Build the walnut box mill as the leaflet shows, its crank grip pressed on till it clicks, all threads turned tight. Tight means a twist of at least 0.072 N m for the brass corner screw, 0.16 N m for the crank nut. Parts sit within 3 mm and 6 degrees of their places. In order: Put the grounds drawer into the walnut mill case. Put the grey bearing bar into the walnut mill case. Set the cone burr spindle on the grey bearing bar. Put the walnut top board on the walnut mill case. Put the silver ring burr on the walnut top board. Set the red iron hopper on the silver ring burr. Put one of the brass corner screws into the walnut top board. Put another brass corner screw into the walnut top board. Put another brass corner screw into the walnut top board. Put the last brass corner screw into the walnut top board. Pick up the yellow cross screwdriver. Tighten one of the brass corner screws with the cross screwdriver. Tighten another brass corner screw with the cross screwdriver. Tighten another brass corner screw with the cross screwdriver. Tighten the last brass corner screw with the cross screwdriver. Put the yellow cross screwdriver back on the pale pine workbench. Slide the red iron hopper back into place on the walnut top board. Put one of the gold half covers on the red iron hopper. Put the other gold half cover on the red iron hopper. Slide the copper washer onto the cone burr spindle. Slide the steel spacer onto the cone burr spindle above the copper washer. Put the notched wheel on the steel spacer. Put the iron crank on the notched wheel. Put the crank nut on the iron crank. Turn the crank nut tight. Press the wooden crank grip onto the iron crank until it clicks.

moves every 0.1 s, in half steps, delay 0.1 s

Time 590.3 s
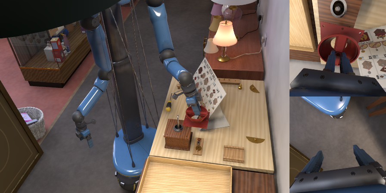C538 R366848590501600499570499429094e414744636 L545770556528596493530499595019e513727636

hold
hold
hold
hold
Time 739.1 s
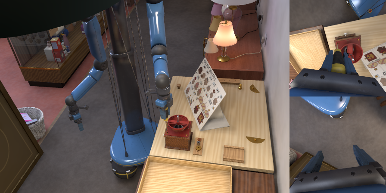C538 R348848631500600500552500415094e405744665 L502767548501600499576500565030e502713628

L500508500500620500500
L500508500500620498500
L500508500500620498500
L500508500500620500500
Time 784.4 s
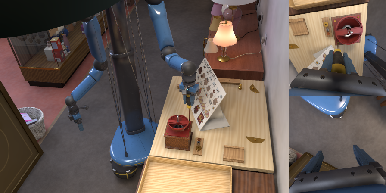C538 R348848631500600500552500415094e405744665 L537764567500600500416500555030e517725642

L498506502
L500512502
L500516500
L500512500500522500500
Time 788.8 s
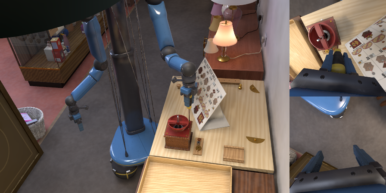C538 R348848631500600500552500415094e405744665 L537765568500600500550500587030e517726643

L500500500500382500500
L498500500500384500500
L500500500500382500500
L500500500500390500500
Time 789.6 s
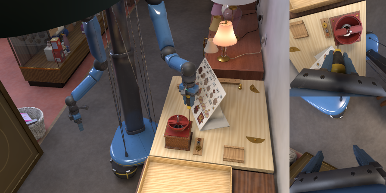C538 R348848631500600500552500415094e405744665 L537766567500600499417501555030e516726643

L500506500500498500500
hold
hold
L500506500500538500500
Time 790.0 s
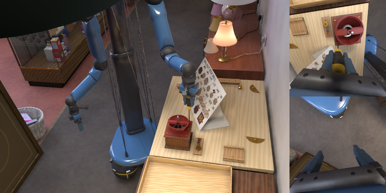C538 R348848631500600500552500415094e405744665 L537766567500600499416501554030e516726643

L500506500500578500500
L500508500500602500500
L500508502500614500500
L500508502500620498500
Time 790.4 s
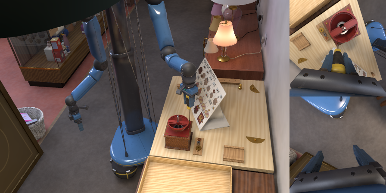C538 R348848631500600500552500415094e405744665 L537766567500600499460501592030e516726643

L500508502500620498500
L500508500502620500500
L500508500502620500500
L500508502500620498500
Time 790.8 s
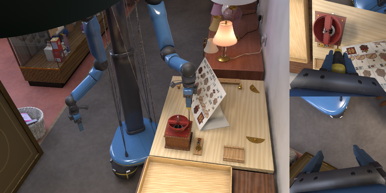C538 R348848631500600500552500415094e405744665 L537766567500600499547501588030e516726643

L500508502500620498500
L500508502502620498500
L502508500502620498500
L502508502502620498500
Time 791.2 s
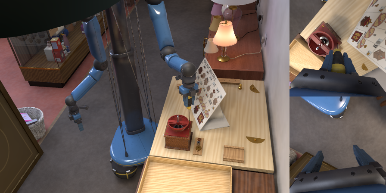C538 R348848631500600500552500415094e405744665 L537766567500600499598500519030e516726643

L502508502500620498500
L502508502500620498500
L502508500500620498500
L502508500500620498500
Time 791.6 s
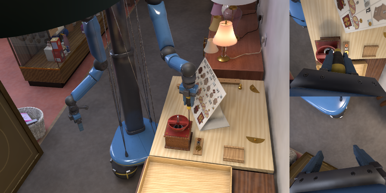C538 R348848631500600500552500415094e405744665 L537766568500600499576500435030e517726643

L502508500500620498500
L502508500500620498500
L500508500500618498500
L500508500500608498500
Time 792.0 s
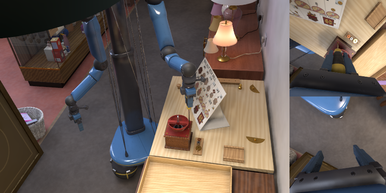C538 R348848631500600500552500415094e405744665 L537766567499600500497500400030e517726643

L502506500500590498500
L502502500500556500500
L502496500500514500500
L500494500500466500500
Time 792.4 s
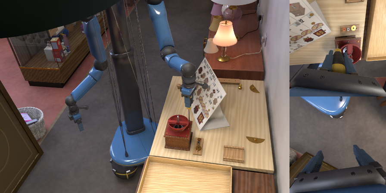C538 R348848631500600500552500415094e405744665 L537766567500600500447500415030e517726643

L500496500500428498500
L498500502500404500500
L498500502498390500500
L500500500500384500500
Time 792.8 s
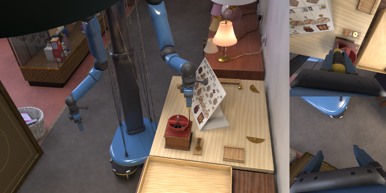C538 R348848631500600500552500415094e405744665 L537766568500600499502499400030e516726643

L500500500500382502500
L500500500500382502500
L500502500500382502500
L500502500500382500500
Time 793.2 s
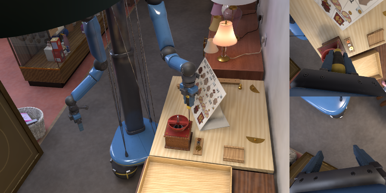C538 R348848631500600500552500415094e405744665 L537766567500600499579500439030e516726643

L500500502500382500500
L500500502500382502500
L500500500500384502500
L500500500500384500500
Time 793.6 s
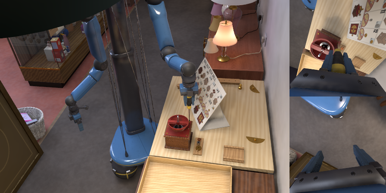C538 R348848631500600500552500415094e405744665 L537766568500600500597500524030e517726643

L500500500500382500500
L500502500500382502500
L500500500500382502500
L500500500500382500500
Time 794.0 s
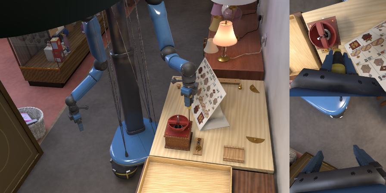C538 R348848631500600500552500415094e405744665 L537766567500600500542500591030e517725643

L500500500500382500500
L498500500500382500500
L500500500500384500500
L500500502500396500500
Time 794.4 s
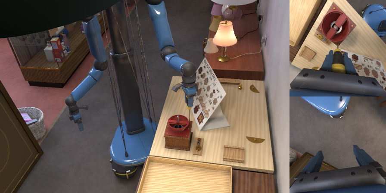C538 R348848631500600500552500415094e405744665 L537765567500600500455500589030e516725642

L500502502498412500500
L500508500498448500500
L500512500500488500500
L500510500500534500500
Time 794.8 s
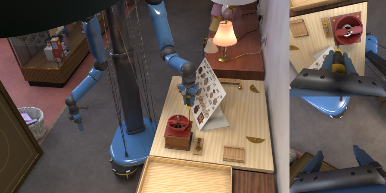C538 R348848631500600500552500415094e405744665 L537766567500600499417500555030e516726643

L500508500500574500500
L500508500500600500500
L500508500500614500500
L500508500500618498500
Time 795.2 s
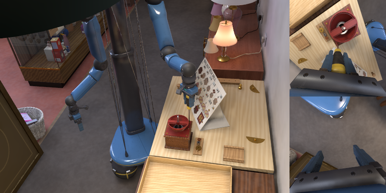C538 R348848631500600500552500415094e405744665 L537766567500600499460501592030e516726643

L500508502500620498500
L500508502500620498500
L500508500502620500500
L500508500502620498500
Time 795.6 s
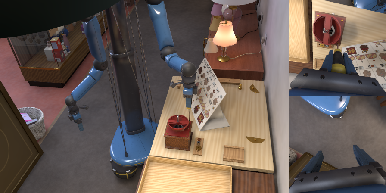C538 R348848631500600500552500415094e405744665 L537766567500600499547501588030e516726643

L500508502500620498500
L502508502500620500500
L502508502502620498500
L500508502500620498500
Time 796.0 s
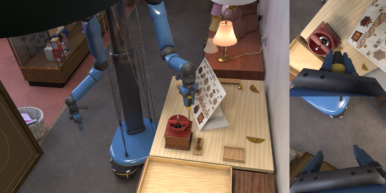C538 R348848631500600500552500415094e405744665 L537766567499600499598501519030e516726643

L500508502500620498500
L502508500502620498500
L502508500502620498500
L502508502500620498500
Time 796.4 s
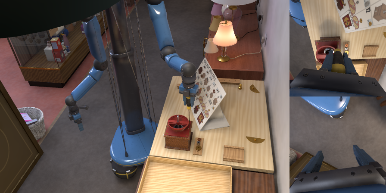C538 R348848631500600500552500415094e405744665 L537766567500600499576500435030e517726643

L502508502500620498500
L502508500500620498500
L500508500500618498500
L500508500500608498500
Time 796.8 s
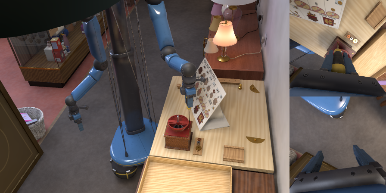C538 R348848631500600500552500415094e405744665 L537767567499600500497500400030e517726643

L500508500500590498500
L502502500500554500500
L502496500500520500500
hold
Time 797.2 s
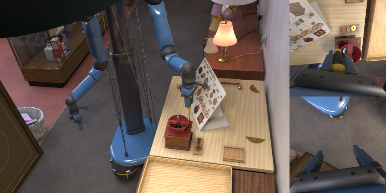C538 R348848631500600500552500415094e405744665 L537767567500600500447500415030e517726643

L500496500
hold
hold
hold
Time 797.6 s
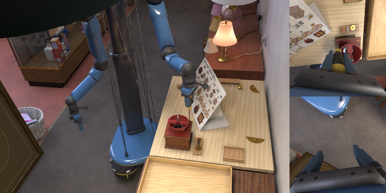C538 R348848631500600500552500415094e405744665 L537766567500600500446500416030e516726643

hold
L500502500500462500500
L500502502500424500500
L500500502500402500500
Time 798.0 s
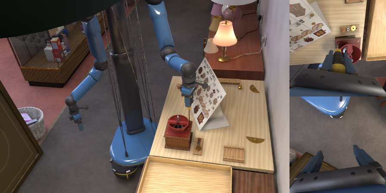C538 R348848631500600500552500415094e405744665 L537766567500600500464500407030e516726643

L500500500500388500500
L500500500500384502500
L500500500500384502500
L500500500500382500500
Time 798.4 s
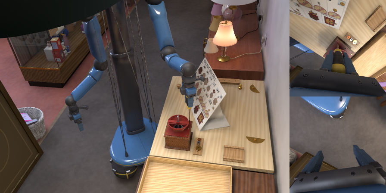C538 R348848631500600500552500415094e405744665 L537766567500600500545500411030e517726643

L500500500500382500500
L498500502500382500500
L500500502500382502500
L500502500500382502500
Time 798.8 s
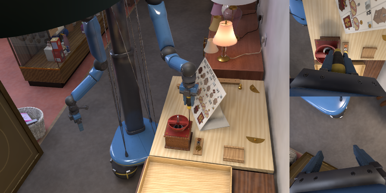C538 R348848631500600500552500415094e405744665 L537766568500600500598500480030e516726643

L500502500500382500500
L500500500500382500500
L500500500500382500500
L500500500500382502500
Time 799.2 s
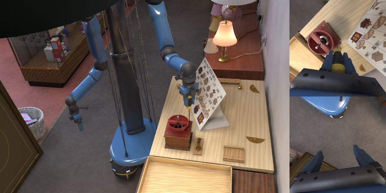C538 R348848631500600500552500415094e405744665 L537766567500600500577500564030e516726643

L498500500500384502500
L500500500500382500500
L500500500500382500500
L500500500498382500500
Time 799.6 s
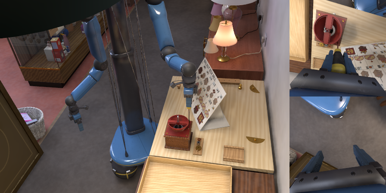C538 R348848631500600500552500415094e405744665 L537766567500600500498500600030e517725643

L500500502500384500500
L500502502500394500500
L500502500500412500500
L500508500500450500500
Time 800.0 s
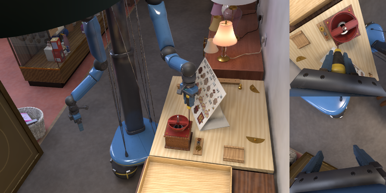C538 R348848631500600500552500415094e405744665 L537766567500600499425501566030e516726643

L500512500500488500500
L500510502500534500500
L500508500500574500500
L500508500500600500500
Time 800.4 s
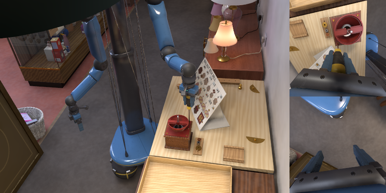C538 R348848631500600500552500415094e405744665 L537767567500600499428501570030e516726643

L500508500500612500500
L500508502500618500500
L500508502500620500500
L500508502500620498500
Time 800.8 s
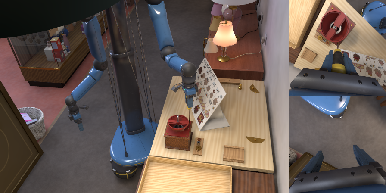C538 R348848631500600500552500415094e405744665 L537767567500600499504501600030e517726643

L500508502502620498500
L500508500502620498500
L500508500502620500500
L502508502500620500500
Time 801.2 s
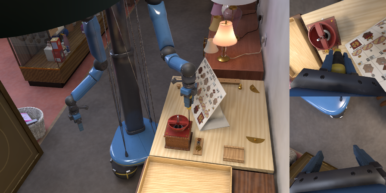C538 R348848631500600500552500415094e405744665 L537767567500600499580501559030e516726643

L500508502500620498500
L500508502500620498500
L502508502502620498500
L502508500502620498500
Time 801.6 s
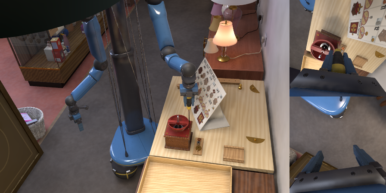C538 R348848631500600500552500415094e405744665 L537767567500600499597500474030e517726643

L502508500500620498500
L502508502500620498500
L502508502500620498500
L502508500500620498500
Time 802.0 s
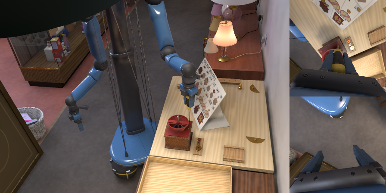C538 R348848631500600500552500415094e405744665 L537767567499600499540500408030e517726643

L500508500500618498500
L500508500500608498500
L502508500500590498500
L502502500500554500500
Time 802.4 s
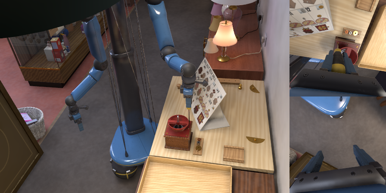C538 R348848631500600500552500415094e405744665 L537767567500600500459500409030e516726643

L502496500500514500500
L500496500500468500500
L500496500500428500500
L498498502500402500500
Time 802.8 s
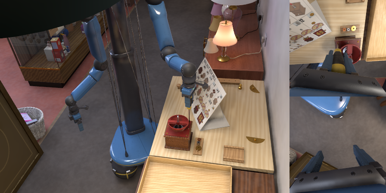C538 R348848631500600500552500415094e405744665 L537766567500600500463500407030e517726643

L500500502500388500500
L500502500500384500500
L500502500500382500500
L500500500500382500500
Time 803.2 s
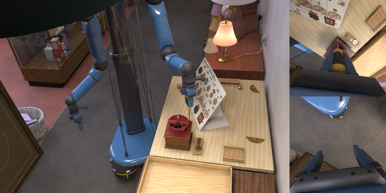C538 R348848631500600500552500415094e405744665 L537766567500600499545499411030e516726643

L500500500500384502500
L500500500500384502500
L500500502500382500500
L500500502500382500500
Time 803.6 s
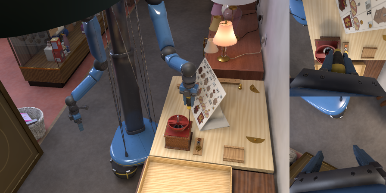C538 R348848631500600500552500415094e405744665 L537766567500600500598500479030e516726643

L498502500500382502500
L500502500500382502500
L500500500500382500500
L500500500500382500500
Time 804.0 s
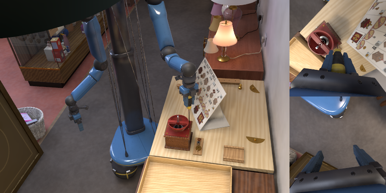C538 R348848631500600500552500415094e405744665 L537766568500600500577500564030e516726643

L500500500500382500500
L500500500500382500500
L500500500498382502500
L500500500498382502500
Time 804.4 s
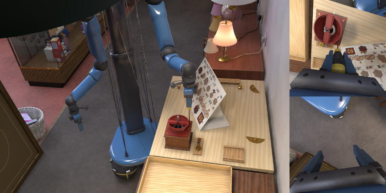C538 R348848631500600500552500415094e405744665 L537766567500600500498500600030e516726643

L500502502500386500500
L500502502502396500500
L498502500500412500500
L500506500500448500500
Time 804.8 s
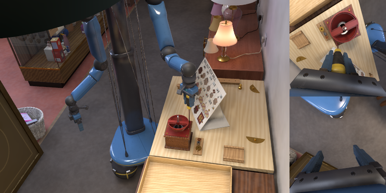C538 R348848631500600500552500415094e405744665 L537766568500600500425500567030e516726643

L500512500500482500500
hold
hold
hold
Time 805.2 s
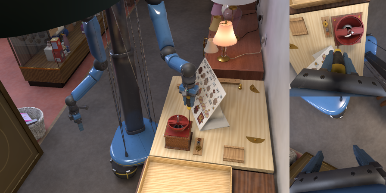C538 R348848631500600500552500415094e405744665 L537767567500600499416501554030e516726643

L500508500500538500500
L500508500500578500500
L500508500500602500500
L500508502500614500500
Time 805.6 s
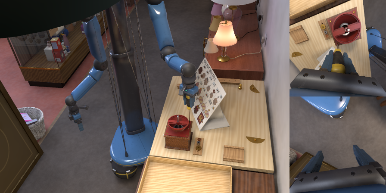C538 R348848631500600500552500415094e405744665 L537767567500600499442501581030e516726643

L500508502500618500500
L500508502500620500500
L500510500502620500500
L500510500502620498500
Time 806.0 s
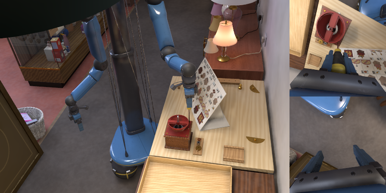C538 R348848631500600500552500415094e405744665 L537767567500600499526501597030e516726643

L500510502500620498500
L500510502500620500500
L502510502502620500500
L502510502502620498500
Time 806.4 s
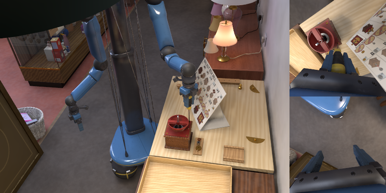C538 R348848631500600500552500415094e405744665 L537767567500600499591501540030e516726643

L500510502500620498500
L500510502500620498500
L502510500502620498500
L502510500502620498500
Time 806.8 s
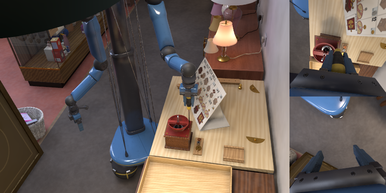C538 R348848631500600500552500415094e405744665 L537767567500600499589500454030e516726643

L502510502500622498500
L502510502500622498500
L502510500500620498500
L502510500500618498500
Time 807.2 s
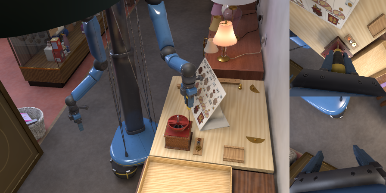C538 R348848631500600500552500415094e405744665 L537767568500600499519499402030e517726643

L502510500500608498500
L502508500500590498500
L500502500500554498500
L500498500500514500500
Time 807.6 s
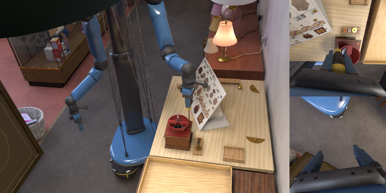C538 R348848631500600500552500415094e405744665 L537767568500600500449500414030e516726643

L502496500500468500500
L500496500500428500500
L500498502500402500500
L500500502500388500500
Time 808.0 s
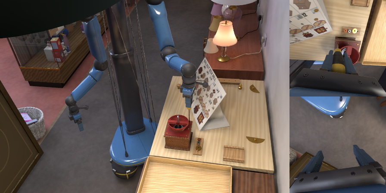C538 R348848631500600500552500415094e405744665 L537766567500600500481500402030e516726643

L500500500500384500500
L500502500500384500500
L500502500500382500500
L500502500500382502500
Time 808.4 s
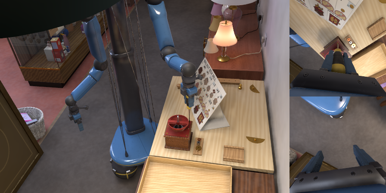C538 R348848631500600500552500415094e405744665 L537766567500600499564499423030e516726643

L500500500500384502500
L500500502500382500500
L500500502500382500500
L500502500500382502500
